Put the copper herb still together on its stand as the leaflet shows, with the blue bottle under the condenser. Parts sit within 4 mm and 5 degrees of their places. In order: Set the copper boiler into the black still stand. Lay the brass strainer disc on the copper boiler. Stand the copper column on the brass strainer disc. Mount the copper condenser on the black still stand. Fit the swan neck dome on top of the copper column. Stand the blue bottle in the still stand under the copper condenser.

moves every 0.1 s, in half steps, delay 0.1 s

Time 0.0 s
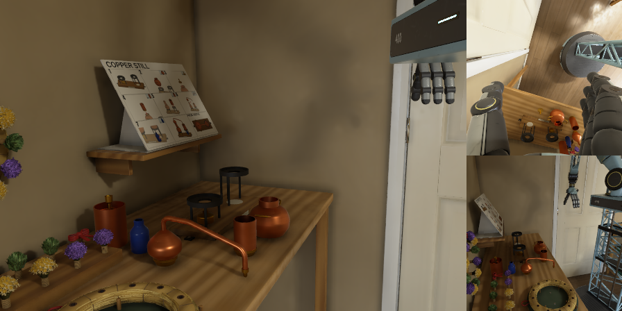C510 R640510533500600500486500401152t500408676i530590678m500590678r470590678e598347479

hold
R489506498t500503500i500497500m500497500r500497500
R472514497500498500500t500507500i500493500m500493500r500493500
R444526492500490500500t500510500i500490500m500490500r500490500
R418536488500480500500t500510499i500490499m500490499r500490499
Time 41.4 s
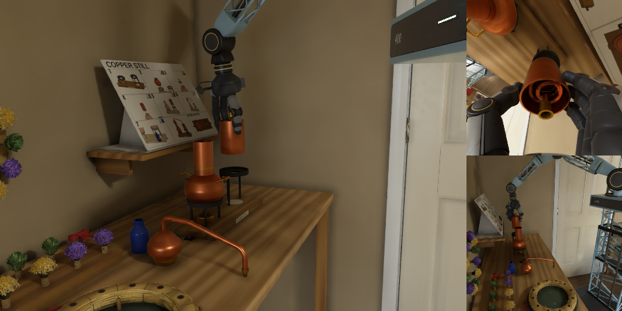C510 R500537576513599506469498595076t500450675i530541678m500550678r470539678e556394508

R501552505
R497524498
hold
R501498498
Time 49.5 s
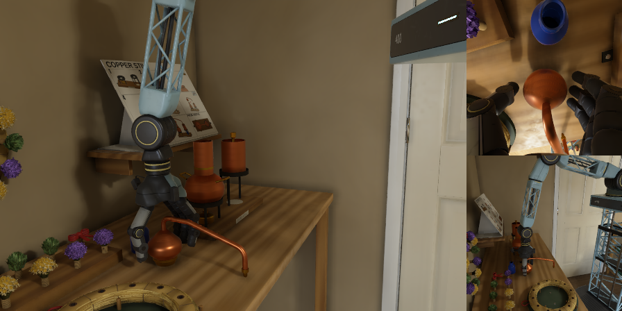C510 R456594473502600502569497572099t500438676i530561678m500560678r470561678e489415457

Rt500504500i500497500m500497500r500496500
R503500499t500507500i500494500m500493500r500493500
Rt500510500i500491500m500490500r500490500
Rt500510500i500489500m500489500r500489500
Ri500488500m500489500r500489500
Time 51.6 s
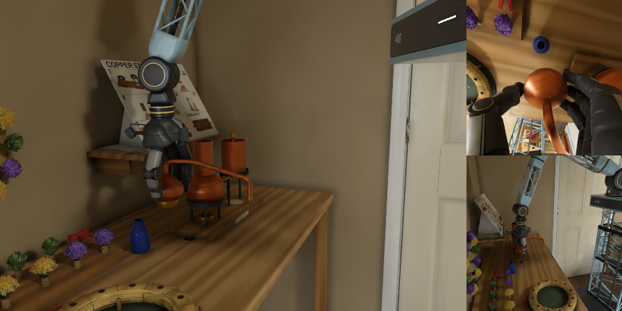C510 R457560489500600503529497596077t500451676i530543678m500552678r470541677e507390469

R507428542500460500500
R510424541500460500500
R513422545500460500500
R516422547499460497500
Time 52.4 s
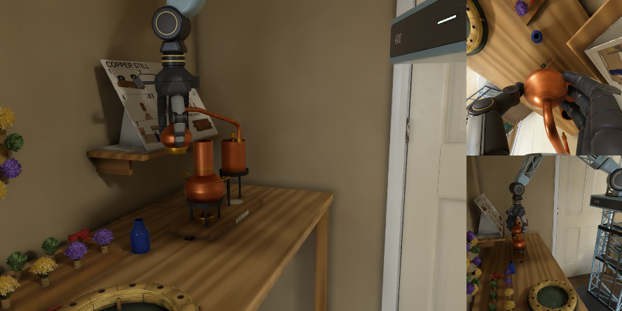C510 R463530508499600503471497596077t500451676i530543678m500552678r470541677e534373482

R537448567498460499500
R542462570498460499500
R545474572500460500500e567506540
R544490566500464500500e558514540
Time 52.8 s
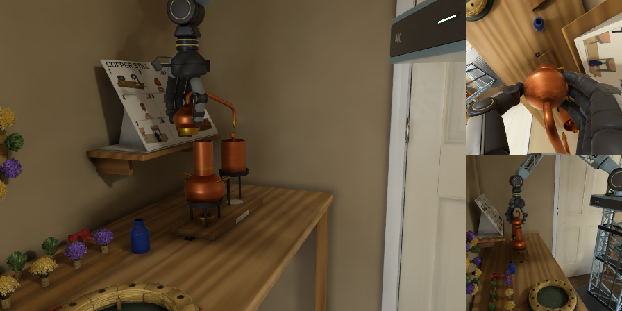C510 R471520521499600502445498583077t500451676i530543678m500552678r470541677e548370489

R539504556500470500500e545520537
R526522534500482500500
R511530516502492501500
R501522503
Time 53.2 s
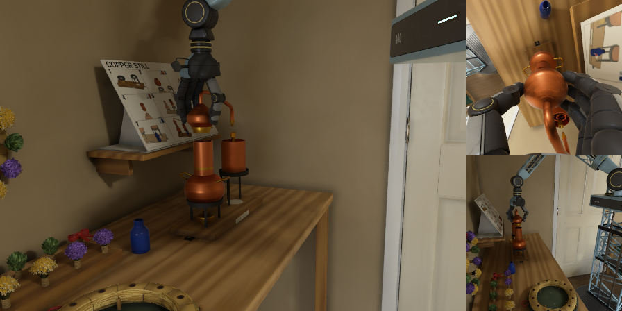C510 R478522531498600501431498572077t500451676i530543678m500552678r470541677e558374497

hold
hold
hold
hold
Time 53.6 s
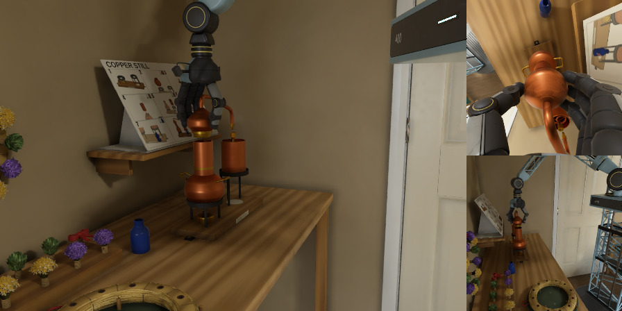C510 R478524531498600502430497572077t500451676i530543678m500552678r470541677e557376498

hold
R504506500501500498500
R509514501
R507522500
R504520500
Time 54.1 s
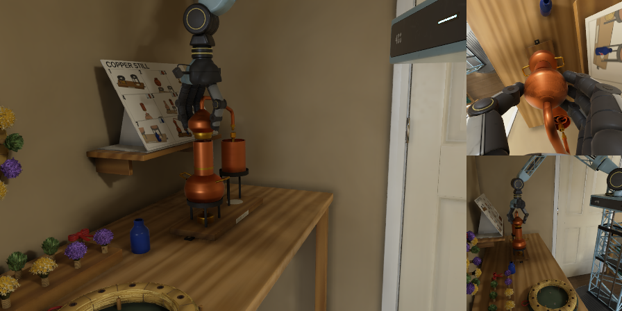C510 R479526531498600502430497572077t500451676i530543678m500552678r470541677e556376498

R503520499
R503524499501502498500
hold
R502522501t500529494i500487498m500478498
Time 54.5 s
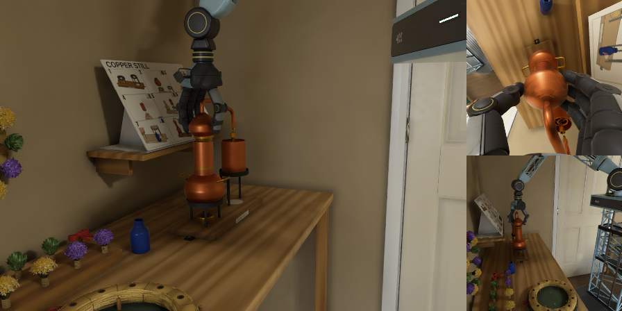C510 R479528531498600503431497572076t500451675i530543678m500552678r470540677e555377498

hold
hold
hold
R502510501500500500500
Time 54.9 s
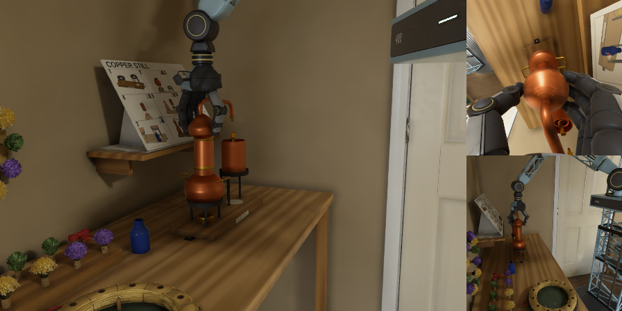C510 R479530531499600503431497572075t500452675i530543678m500551678r470538677e554378498

hold
hold
Rt500524497i500491500m500482499r500497501
Rt500506504i500515504m500496503r500517505
R503512502t500483507i500544500m500518504r500551500
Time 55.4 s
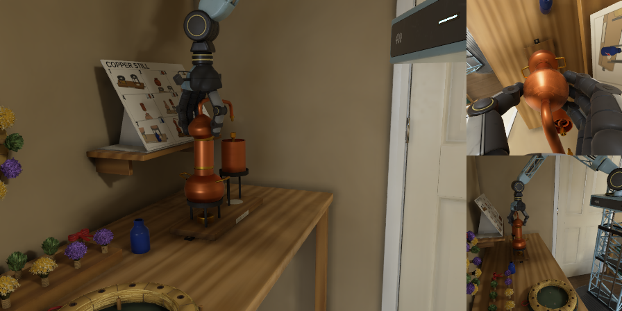C510 R479530531499600503431497572076t500452676i530544678m500552679r470540678e554378498

Rt500460502i500563489m500528501r500568489
Rt500457497i500556482m500533497r500558482
Rt500470494i500539479m500523496r500533484
Rt500487496i500521485m500512497r500516489
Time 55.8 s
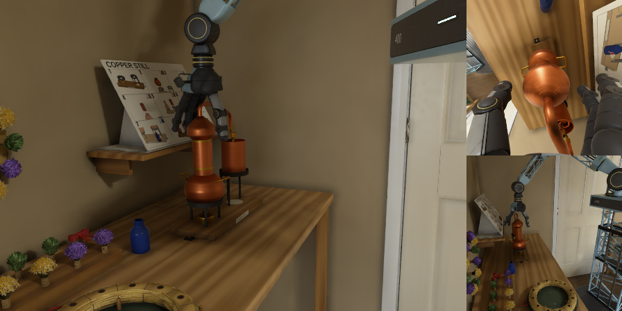C510 R479531532499600503431497572142t500417679i530609669m500582680r470610669e554379498

Rt500493498r500512490
Rt500495498r500508493
R498498499t500501499m500497500
R497496498t500507500m500493500
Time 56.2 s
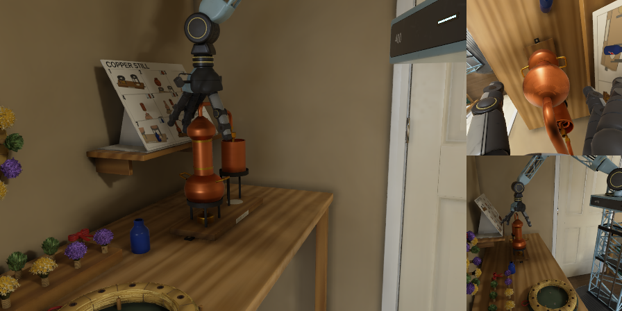C510 R479531531499600503431497572152t500408676i530624657m500590678r470623658e554378498

R495496497t500510500m500491500
R493496496t500510499m500490499
R491496495t500509499m500490499
R490494497t500508500m500490500
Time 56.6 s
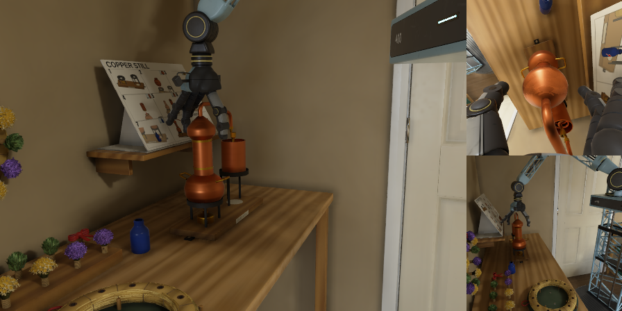C510 R478530531499600503431497572134t500419676i530624657m500577678r470624657e554378498

R492494498t500507500m500490500
R495496497t500507500m500489500
R498498496t500507499m500489500
Rt500507499m500489500
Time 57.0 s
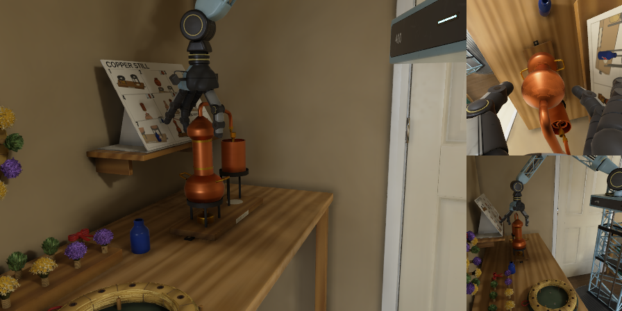C510 R477529530499600503431497572113t500428676i530624657m500564678r470624657e553378497

Rt500508499m500489500
Rt500508500m500489500
Rt500509500m500495500
Rt500509500m500496500
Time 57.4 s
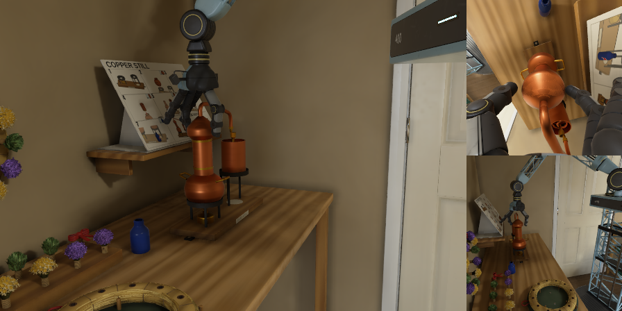C510 R476529530499600503431497572091t500436676i530624657m500551678r470624657e553378497

Rt500510500
Rt500509500
Rt500500501i500499501m500494500r500499501
Rt500504500i500495504m500486499r500494505
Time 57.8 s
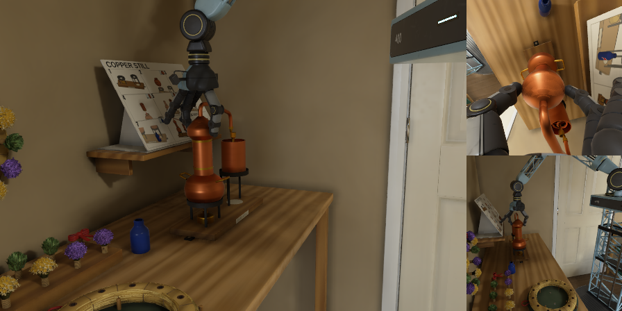C510 R477529530499600503431497572080t500445676i530624657m500550678r470624657e553378497

Rt500508499i500493506m500479497r500493506
Rt500511499i500492506r500492506
Rt500513499i500492506m500482497r500492506
Rt500510500i500492506m500484498r500492506
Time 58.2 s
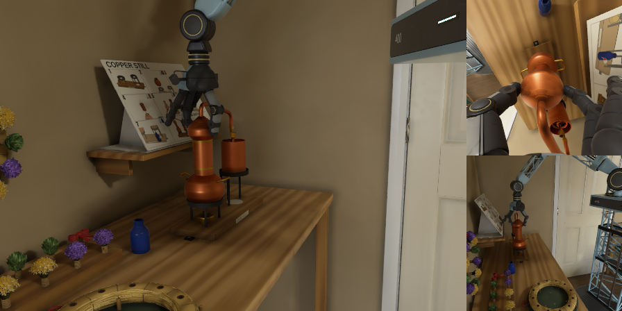C510 R476529530499600503431497572077t500444676i530617664m500545678r470616663e553378497

Rt500508500i500492505m500486499r500492505
Rt500507500i500492505m500488499r500492505
Rt500506500i500492505m500489499r500492505
Ri500492505m500490499r500492505
